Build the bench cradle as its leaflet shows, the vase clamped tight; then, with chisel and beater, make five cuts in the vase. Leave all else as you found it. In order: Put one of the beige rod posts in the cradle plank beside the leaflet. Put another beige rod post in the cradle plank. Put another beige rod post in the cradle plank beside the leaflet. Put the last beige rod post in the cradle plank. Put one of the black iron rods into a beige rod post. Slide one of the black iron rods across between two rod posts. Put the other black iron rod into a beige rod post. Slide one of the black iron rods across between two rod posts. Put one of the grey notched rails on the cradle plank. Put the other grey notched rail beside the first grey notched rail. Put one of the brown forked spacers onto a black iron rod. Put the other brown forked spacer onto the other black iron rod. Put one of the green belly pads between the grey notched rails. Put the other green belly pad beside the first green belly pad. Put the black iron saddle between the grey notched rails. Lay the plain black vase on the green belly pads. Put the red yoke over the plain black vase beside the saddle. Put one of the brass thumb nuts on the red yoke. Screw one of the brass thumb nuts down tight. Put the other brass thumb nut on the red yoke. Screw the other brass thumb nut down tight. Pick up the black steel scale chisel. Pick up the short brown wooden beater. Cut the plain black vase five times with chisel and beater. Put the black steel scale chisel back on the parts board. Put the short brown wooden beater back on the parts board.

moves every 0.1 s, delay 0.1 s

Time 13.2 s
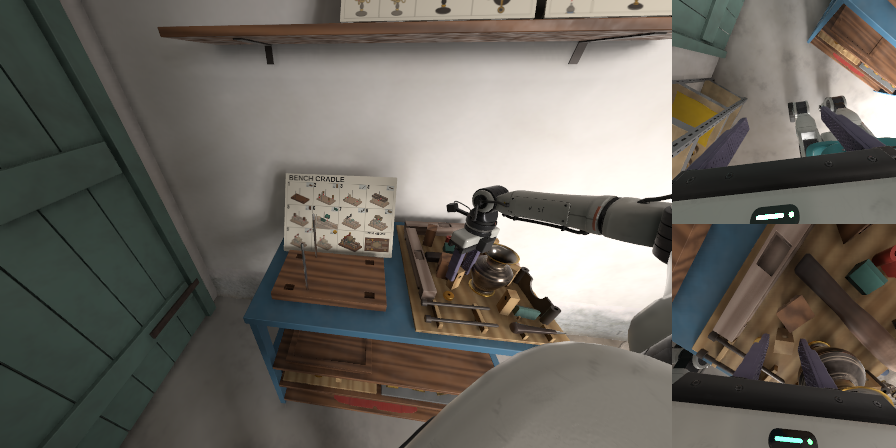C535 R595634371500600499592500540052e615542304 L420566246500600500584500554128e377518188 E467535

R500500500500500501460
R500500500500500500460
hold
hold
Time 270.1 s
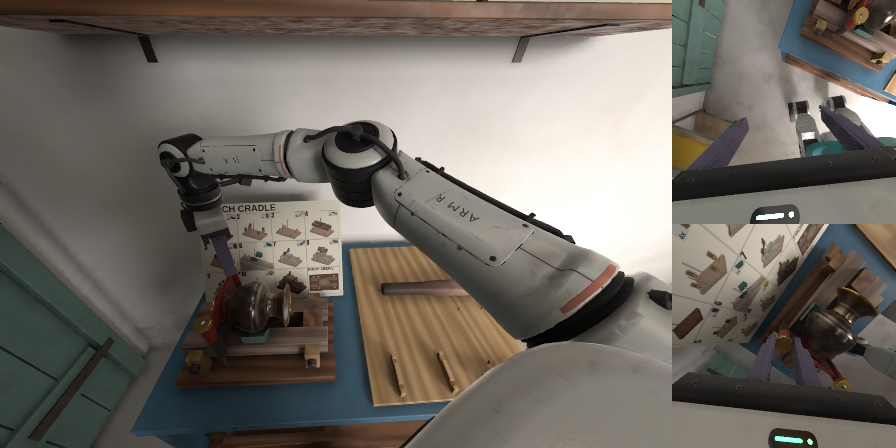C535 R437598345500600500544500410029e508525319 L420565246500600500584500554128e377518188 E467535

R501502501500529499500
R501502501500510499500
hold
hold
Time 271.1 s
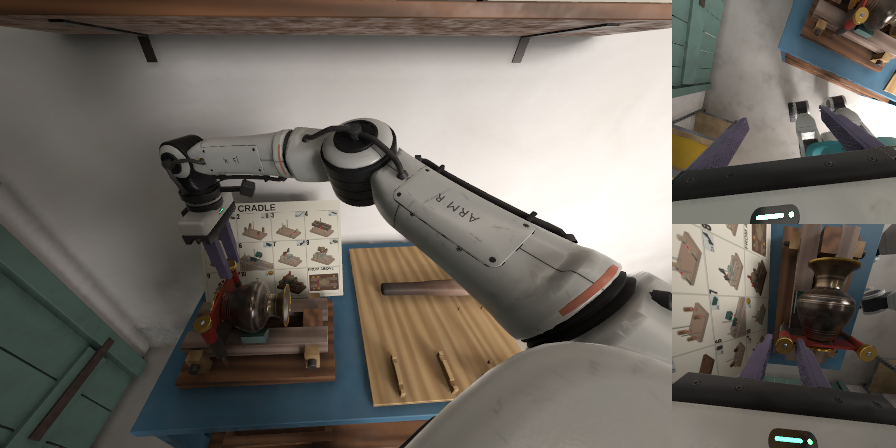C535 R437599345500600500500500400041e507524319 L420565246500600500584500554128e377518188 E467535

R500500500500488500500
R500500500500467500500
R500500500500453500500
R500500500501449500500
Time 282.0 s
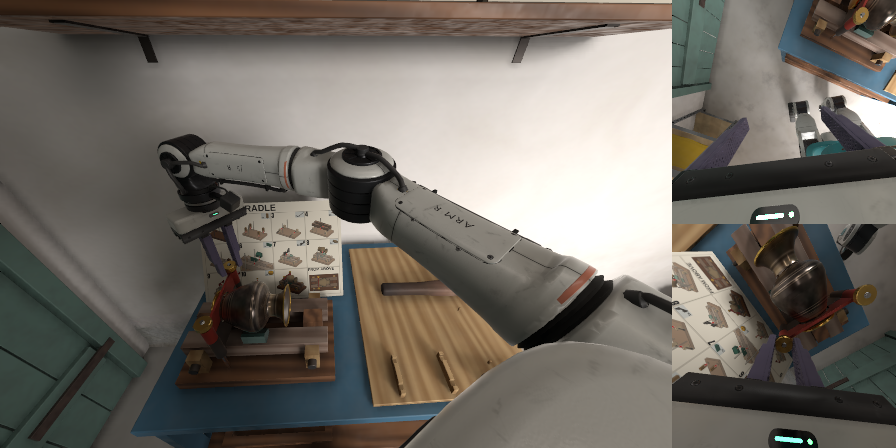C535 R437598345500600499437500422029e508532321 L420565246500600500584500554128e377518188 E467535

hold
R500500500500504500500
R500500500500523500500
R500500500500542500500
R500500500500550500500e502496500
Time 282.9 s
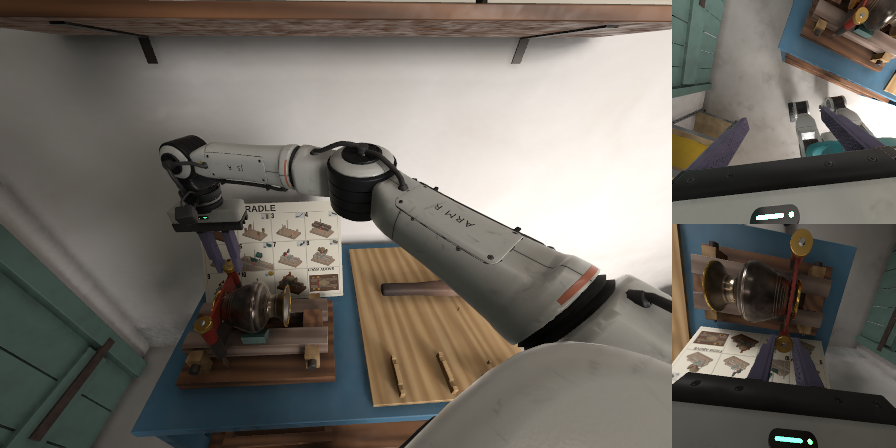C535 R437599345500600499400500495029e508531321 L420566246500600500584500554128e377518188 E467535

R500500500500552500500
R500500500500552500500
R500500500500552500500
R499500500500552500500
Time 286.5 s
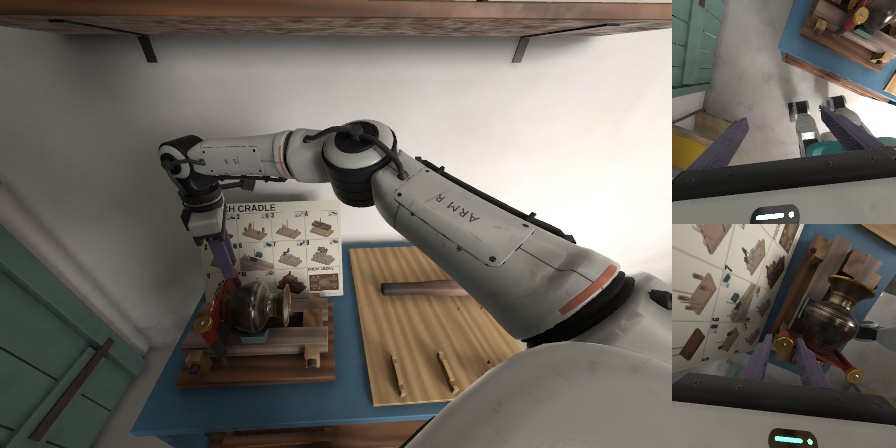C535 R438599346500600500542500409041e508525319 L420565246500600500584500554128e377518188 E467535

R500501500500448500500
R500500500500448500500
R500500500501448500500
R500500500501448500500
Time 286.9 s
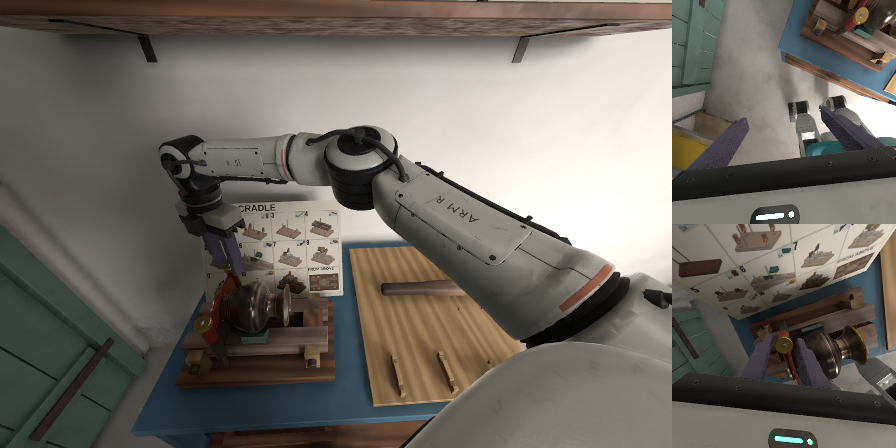C535 R437599345500600500591500458041e508526320 L420565246500600500584500554128e377518188 E467535

R500500500500448500500
R500500500500448500500
R500500501500448500500
R500500500500448500500
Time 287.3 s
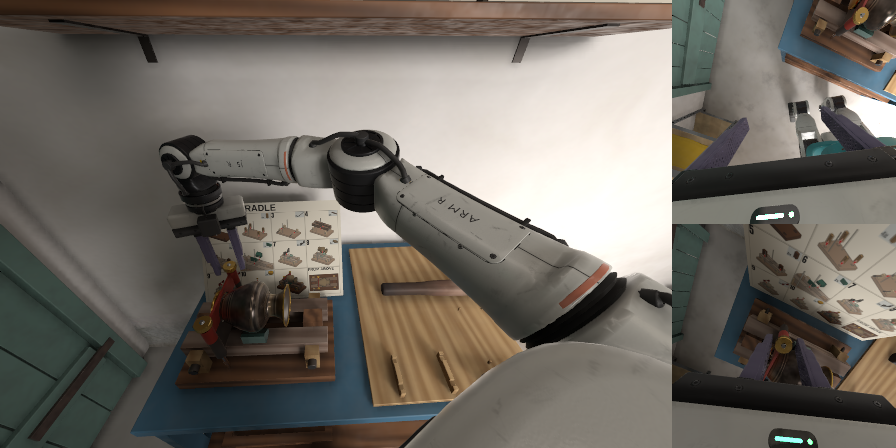C535 R437599345499600500593500536041e509528320 L420565246500600500584500554128e377518188 E467535

R499500499500448500500
R500500500500449500500
R500500500500449500500
R500500501501448500500
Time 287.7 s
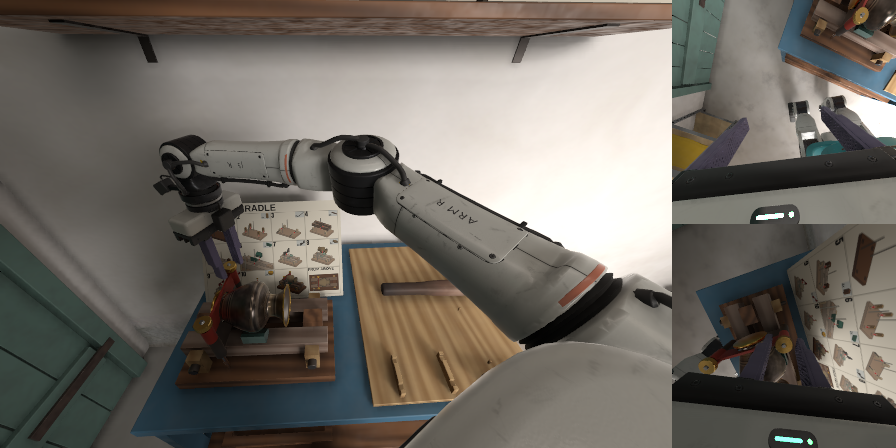C535 R437599345499600500531501595041e509529321 L420565246500600500584500554128e377518188 E467535

R500500500500448500500
R500500499500448500500
R500500500500448500500
R500500500500448500500
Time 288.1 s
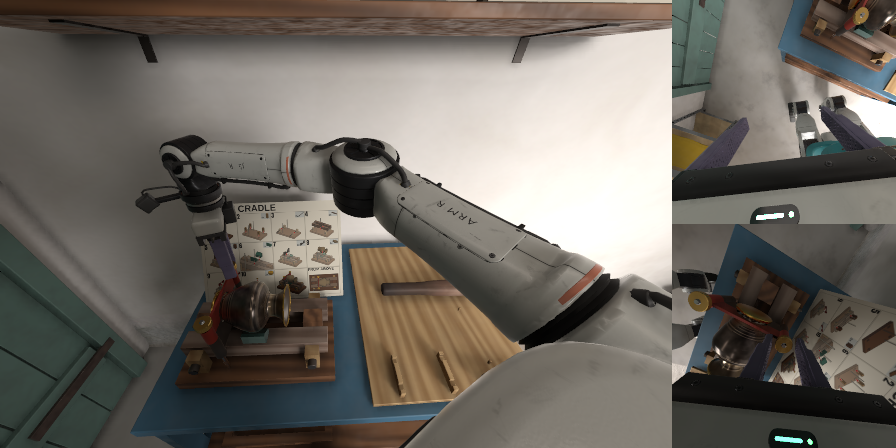C535 R437599345499600500453500588041e509530321 L420565246500600500584500554128e377518188 E467535

R500501500500448500500
R500501500501448500500
R500500500501448500500
R500499500500448499500
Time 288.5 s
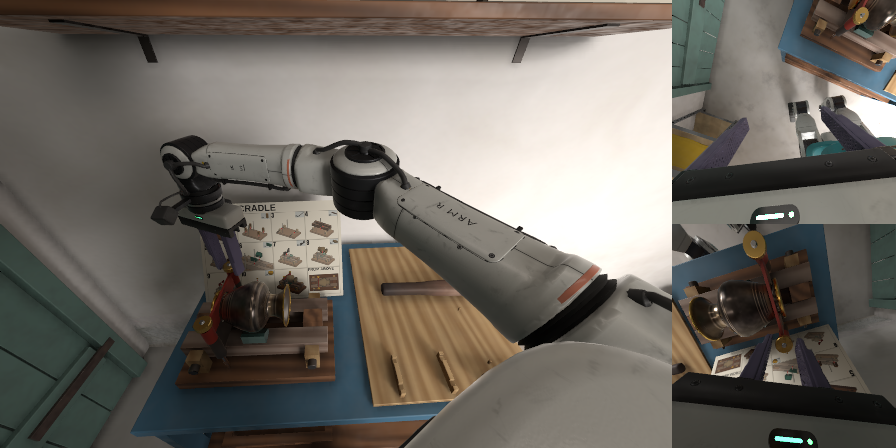C535 R438599345499600500407499537041e509531321 L420565246500600500584500554128e377518188 E467535

R500500500500449499500
R500500500500448500500
R500500500500448500500
R500500500500452500500e499497499
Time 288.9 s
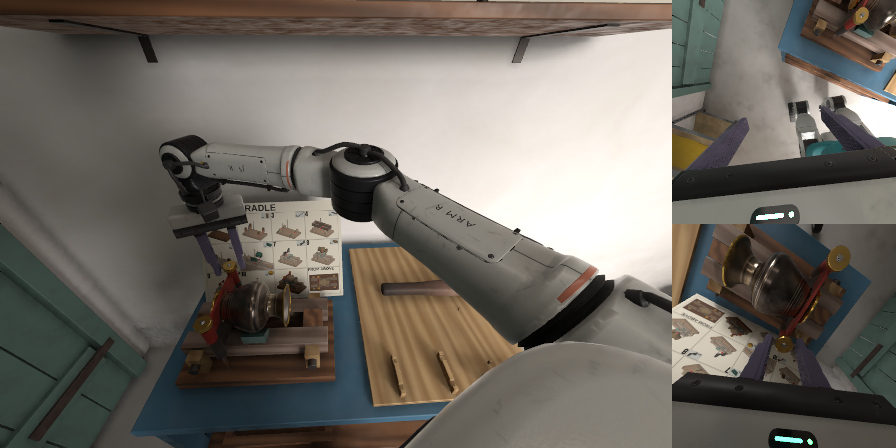C535 R438599345500600500409500459041e509532321 L420565246500600500584500554128e377518188 E467535

R500500500500470500500
hold
hold
R500500500500500500460
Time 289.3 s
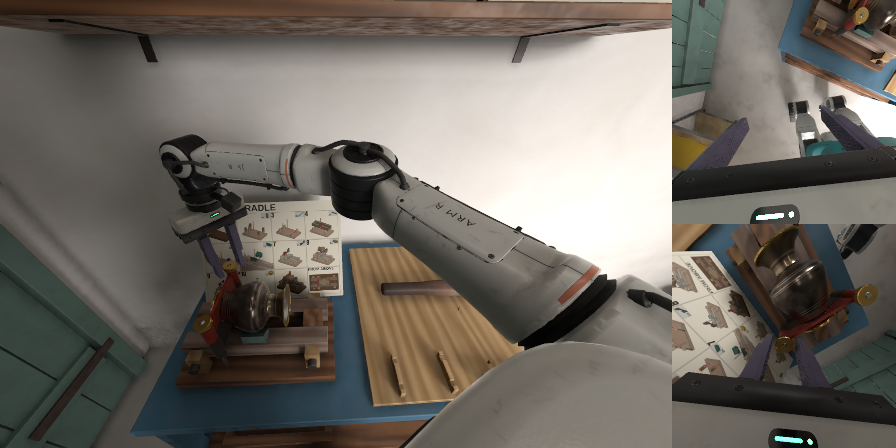C535 R438599345500600499437499422041e509531321 L420565246500600500584500554128e377518188 E467535

hold
hold
hold
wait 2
R500500500501504500500
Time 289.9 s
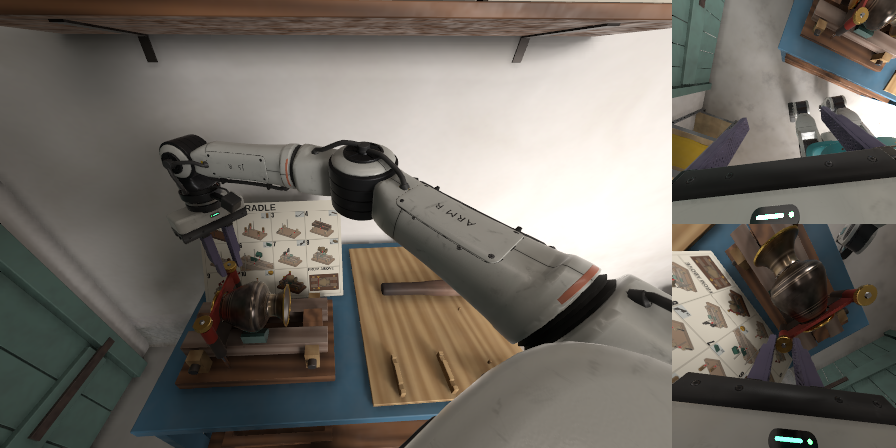C535 R437599345500600499437499422029e509531321 L420565246500600500584500554128e377518188 E467535

R500500500500523500500
R500500500500542500500
R500500500500550500500
R500500500500552500500
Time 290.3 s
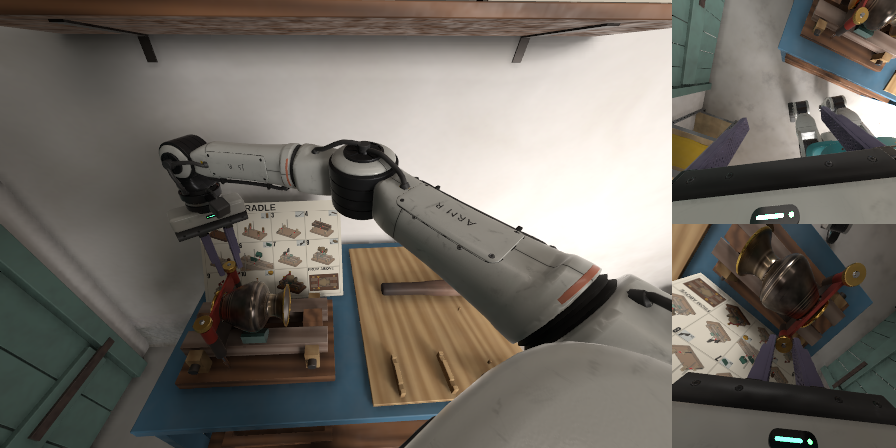C535 R437599345500600500420499440029e509531321 L420565246500600500584500554128e377518188 E467535

R500500500500552500500
R500501500500552500500
R500501500499552500500
R500501500499552500500
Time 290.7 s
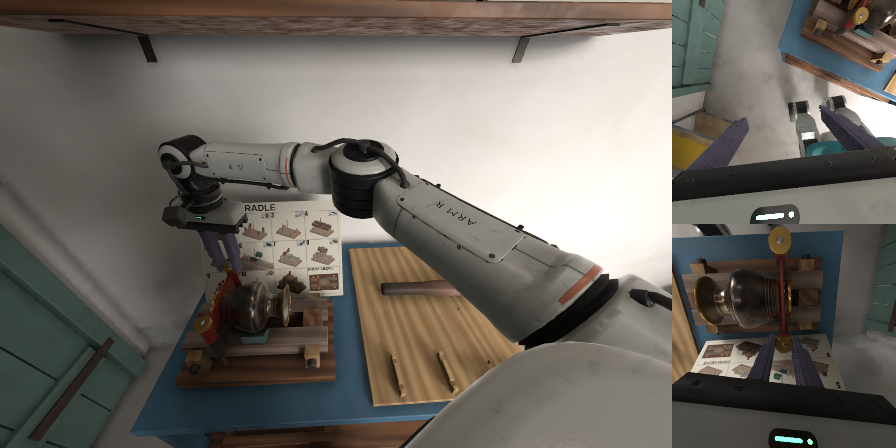C535 R437599345500600500401500515029e509530321 L420565246500600500584500554128e377518188 E467535

R500501500500552500500
R500501500500552500500
R500501500500552500500
R500501500500552500500
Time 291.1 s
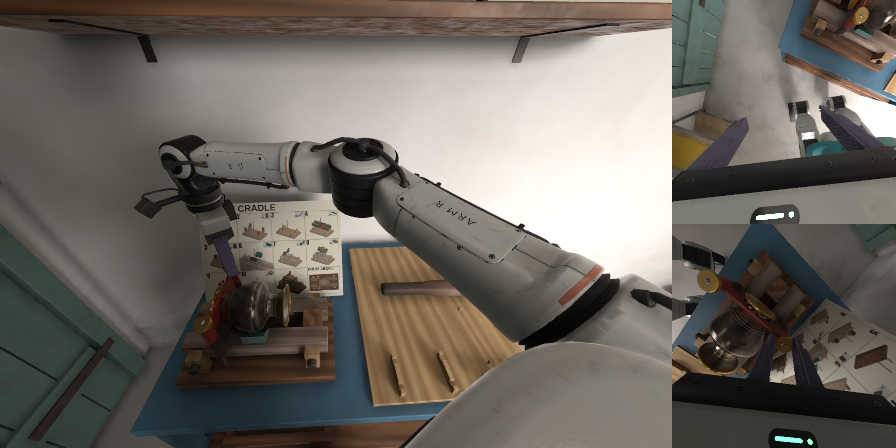C535 R437599345500600500441500581029e509530321 L420565246500600500584500554128e377518188 E467535

R500501500500553500500
R500501501500553500500
R500501501500552500500
R500501501500552501500
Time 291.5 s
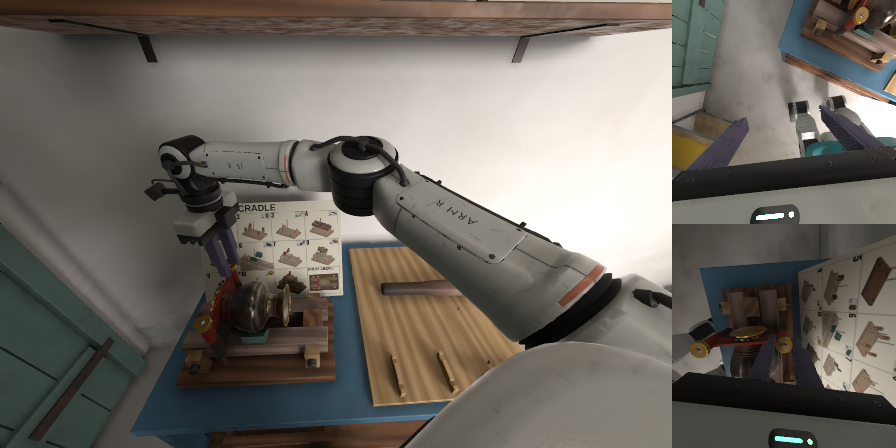C535 R437599345500600500517500598029e508529321 L420565246500600500584500554128e377518188 E467535

R500501501500553501500e500493500
R500501501500553500500
R500501501500553500500
R500501501500553500500
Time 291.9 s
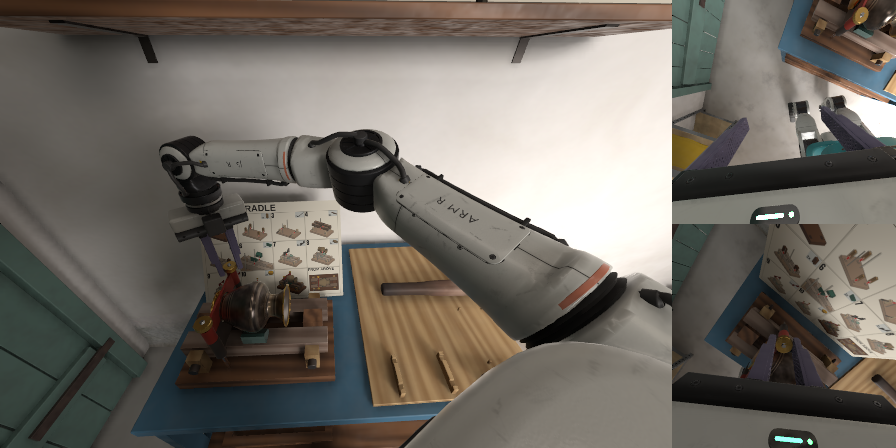C535 R437599345500600500588500548029e508527320 L420565246500600500584500554128e377518188 E467535

R500501501500553500500
R500501501500553500500
R500501500500553500500
R500500499500553500500
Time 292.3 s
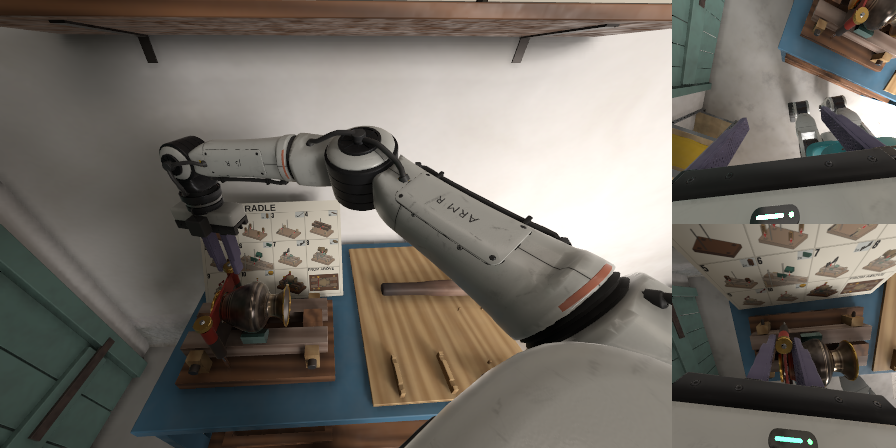C535 R437599346500600500596500470030e508526320 L420565246500600500584500554128e377518188 E467535

R500500499500553500500
R500500500500553500500
R500500500499552500500
R499500500500549501500
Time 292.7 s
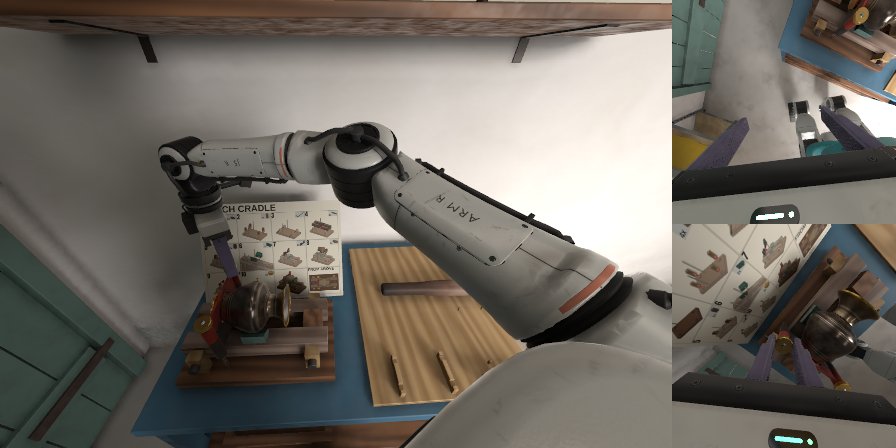C535 R438599345500600500545500411030e508525319 L420565246500600500584500554128e377518188 E467535

R499500500500531501500
R500500501
hold
hold
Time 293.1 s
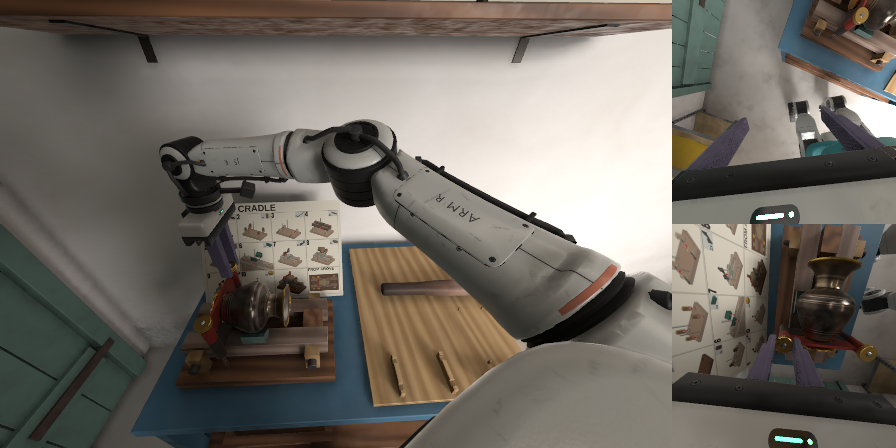C535 R437599345500600500500500400029e508525319 L420565246500600500584500554128e377518188 E467535

R500500501500500500514
R500500501500500500512
hold
hold
R500500499500488499500
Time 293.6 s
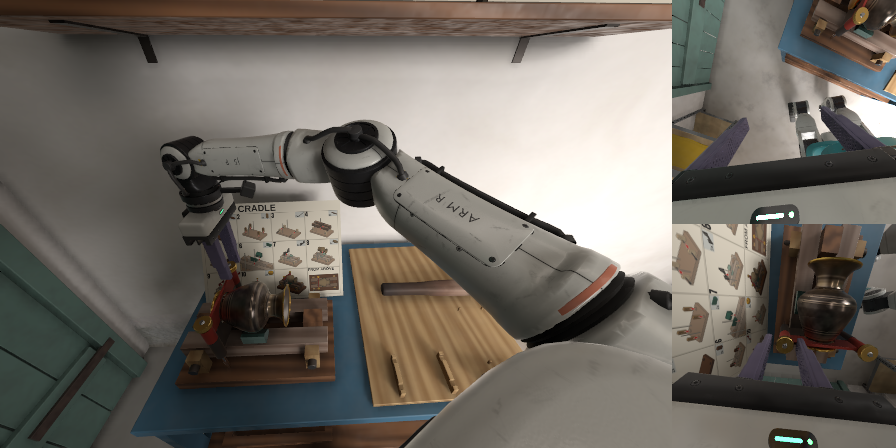C535 R437599346500600500500500400043e508525319 L420565246500600500584500554128e377518188 E467535

R500500499500467499500
R500500499500453500500
R500500500500449500500
R500500500500448500500
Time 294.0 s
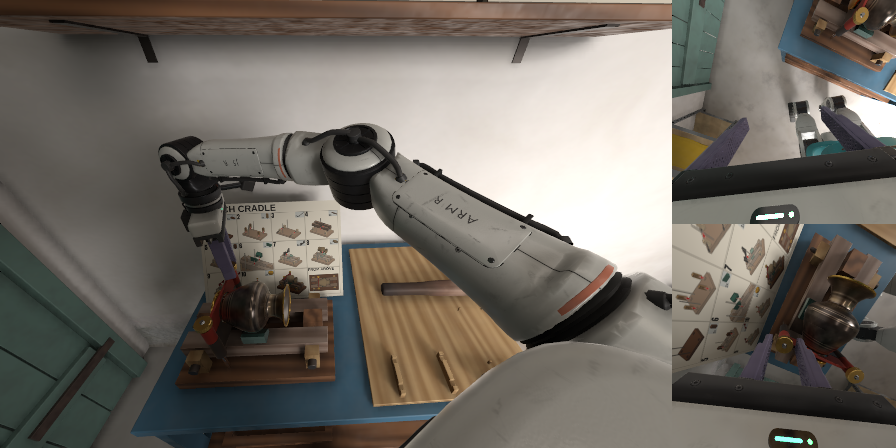C535 R437599345500600500533500405041e507526319 L420565246500600500584500554128e377518188 E467535

R500500500500448500500
R500500500501448500500
R500500500500448500500
R500500500500449500500
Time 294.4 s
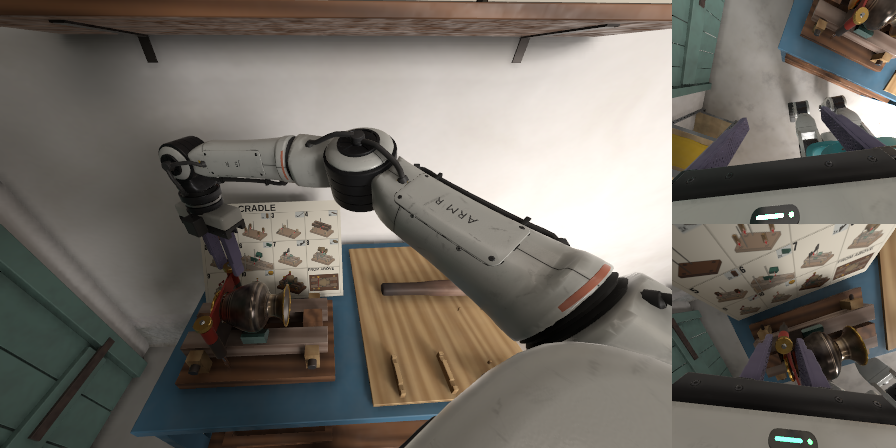C535 R437599345500600500594500467041e508527320 L420565246500600500584500554128e377518188 E467535

R500500500500449500500
R500500500500448500500
R500500500500448500500
R500500501500448500500
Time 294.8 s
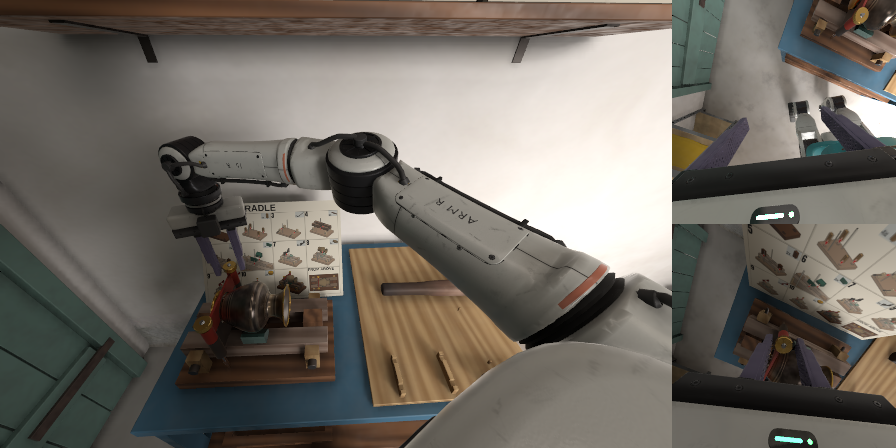C535 R437599345500600500590500544041e508528320 L420565246500600500584500554128e377518188 E467535

R500501500500448500500
R499500500500461500500
R500500500500482500500
hold
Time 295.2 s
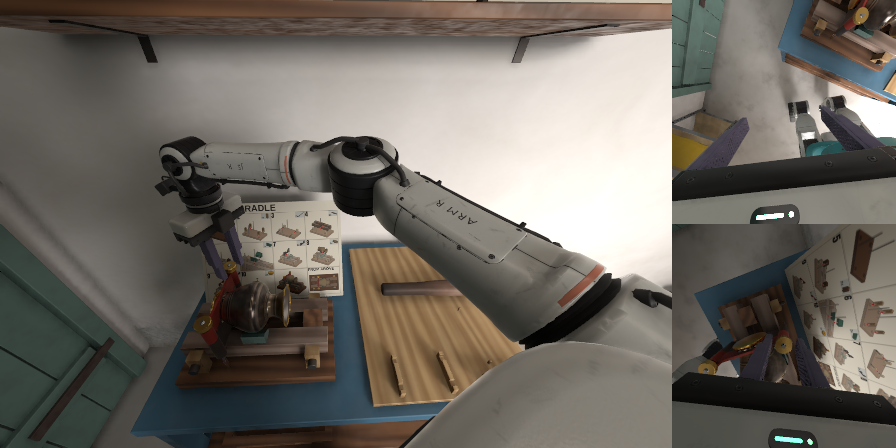C535 R437599345500600500538500592041e508530321 L420565246500600500584500554128e377518188 E467535

hold
R500500500500500500460
hold
hold
hold
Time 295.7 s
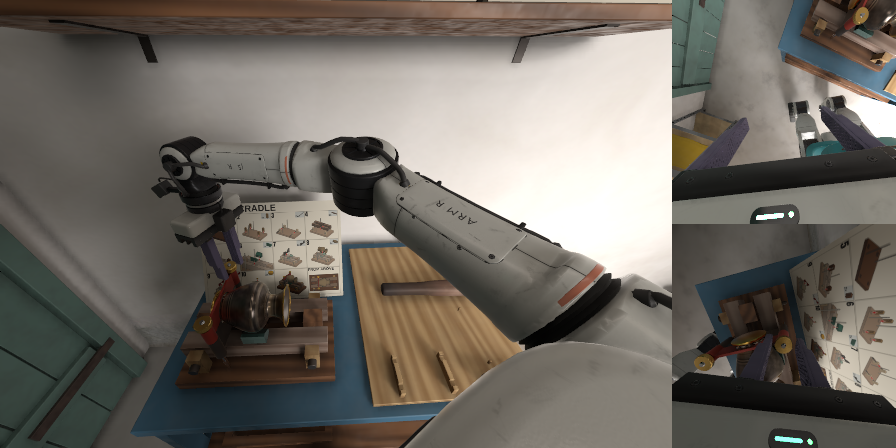C535 R438599345500600500534500594041e509530321 L420565246500600500584500554128e377518188 E467535

hold
hold
R500500501500512500500
R500500501500533500500
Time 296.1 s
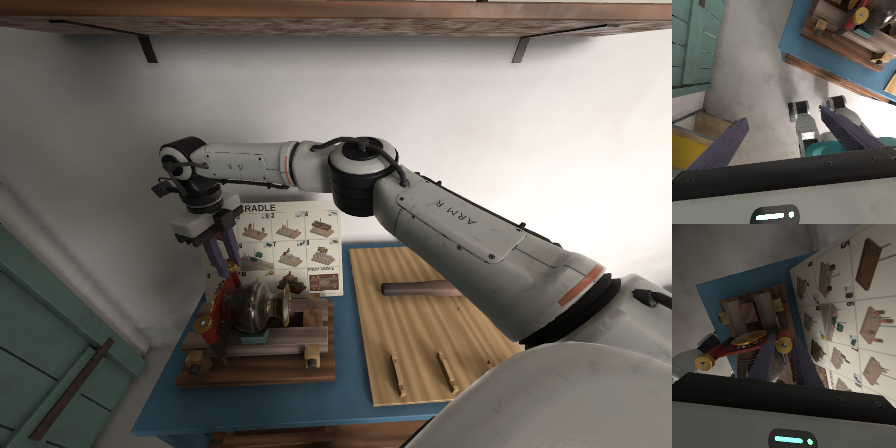C535 R437599345500600500536500593029e509530321 L420565246500600500584500554128e377518188 E467535

R500500501500548500500e500493498
R500500501500552500500
R500500500500553500500
R500500500500553500500
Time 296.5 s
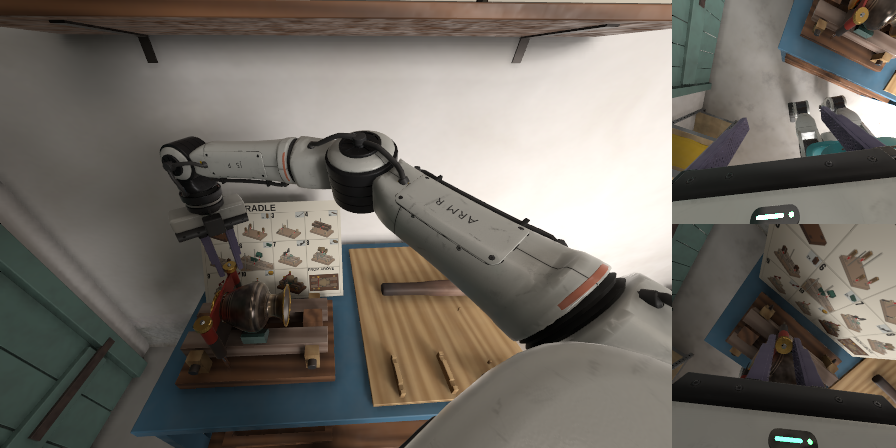C535 R437599345500600500588500548030e508528320 L420565246500600500584500554128e377518188 E467535

R500500500500553500500
R500500500500553500500
R500500500500552500500
R500500500500552500500
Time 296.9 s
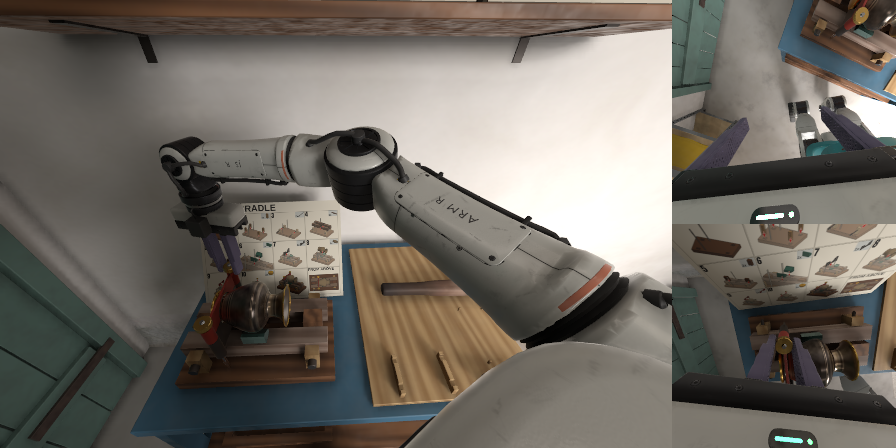C535 R437599345500600500595500470030e508527320 L420565246500600500584500554128e377518188 E467535

R500500500500553501500
R500500500500553500500
R500500500500553500500
R499500500500553500500
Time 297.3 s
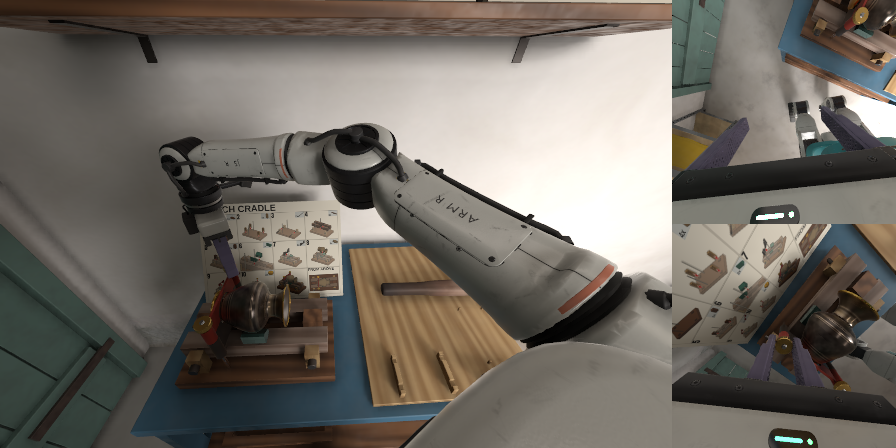C535 R438599345500600500546500411030e508526319 L420565246500600500584500554128e377518188 E467535

R500500500500541501500
R500500500500520501500
hold
hold
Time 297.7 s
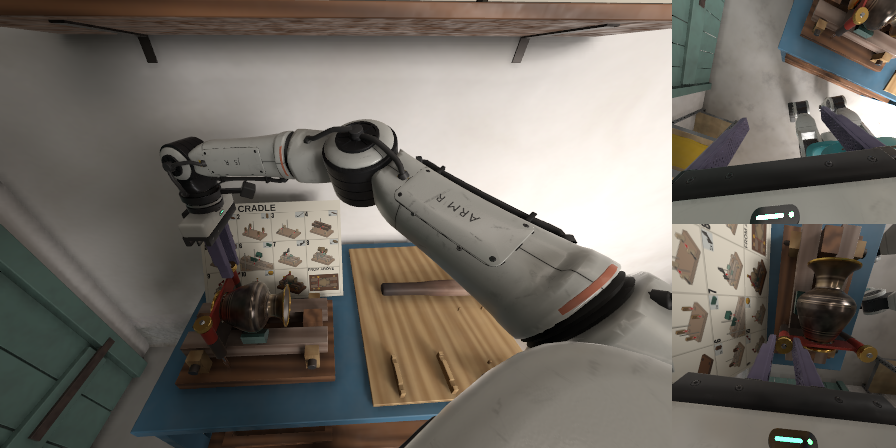C535 R437599345500600500500500400029e508525319 L420565246500600500584500554128e377518188 E467535

R500500501500500500514
R500500501500500500512
hold
hold
hold
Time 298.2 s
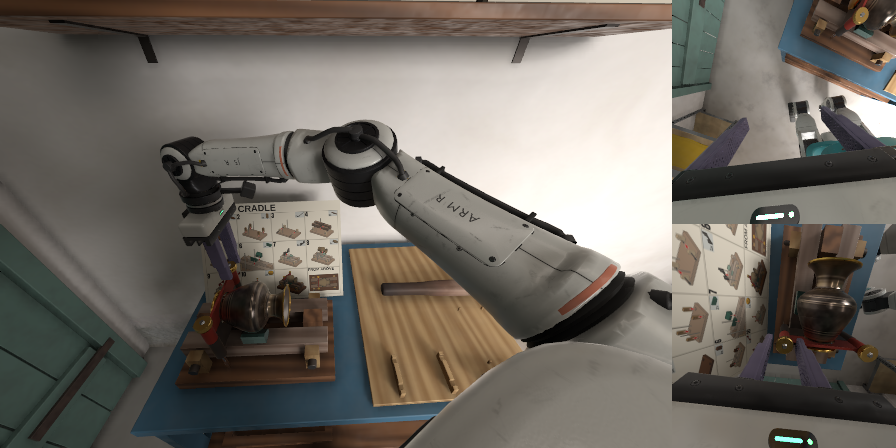C535 R437599346500600500500500400041e508525319 L420565246500600500584500554128e377518188 E467535

hold
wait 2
R500492499
R500483499
R500476500
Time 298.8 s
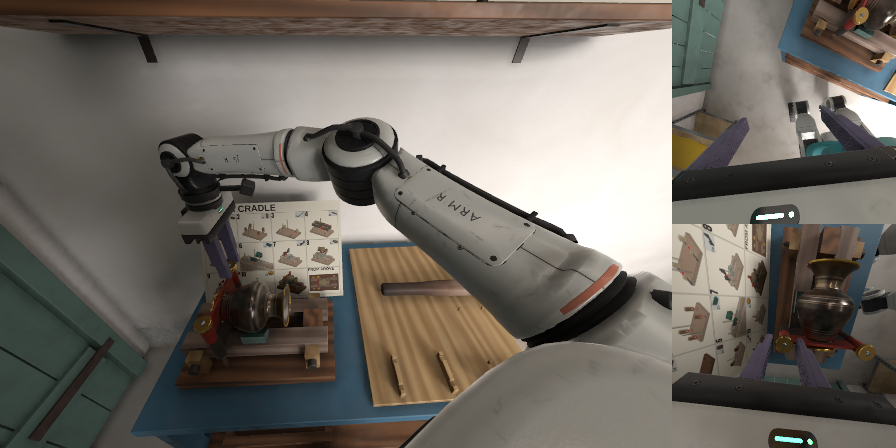C535 R438598345500600500500500400041e508524319 L420565246500600500584500554128e377518188 E467535

R500473500
R500477500
R500483500
R500491500
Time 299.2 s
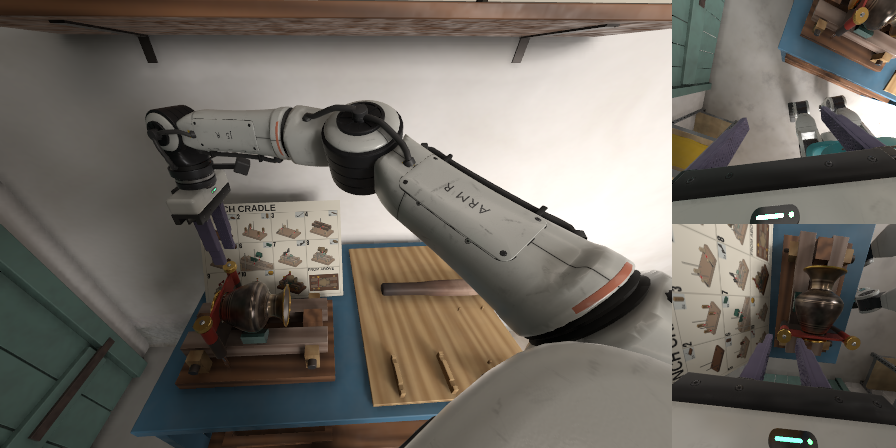C535 R437587345499600500500500400041e508520318 L420565246500600500584500554128e377518188 E467535

hold
hold
B500500499
B500500494
B500500486
